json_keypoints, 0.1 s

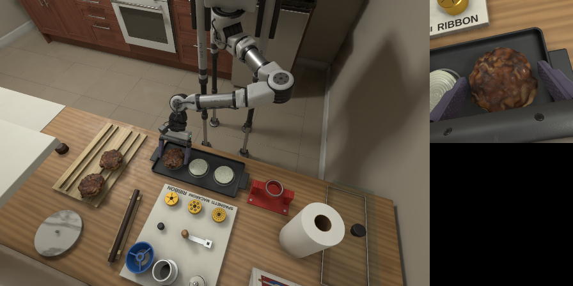R 740 -112 33, 63 -4 -78, -6 -100 0, 99. Base. Camera 1132 154 786, -55 -13 -83, -23 97 0
{"arm": {"points": [664.4, -107.7, 126.4, 743.3, -52.7, 33.2, 735.8, -171.3, 32.6]}, "base": [0.0, 0.0, 0.000]}

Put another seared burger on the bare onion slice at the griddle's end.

{"arm": {"points": [666.9, -115.7, 153.4, 746.2, -61.4, 60.2, 737.7, -179.9, 59.6]}}
